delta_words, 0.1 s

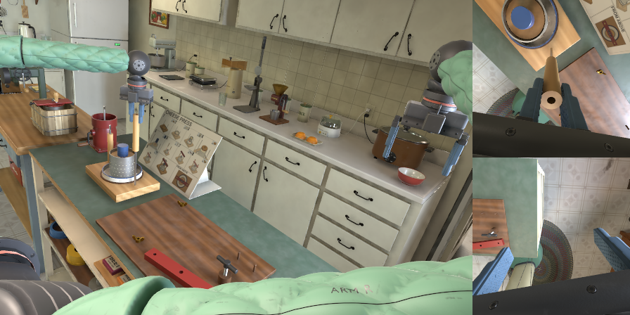R 435 234 639, 0 100 0, 88 0 -48, 110. L -321 420 1166, 0 100 0, 100 0 -9, 23. Base. Camera 749, 6 41 91, 99 -15 0

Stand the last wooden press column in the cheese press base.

R right 0 tipaway 0 L down 2 close 23 B500500500
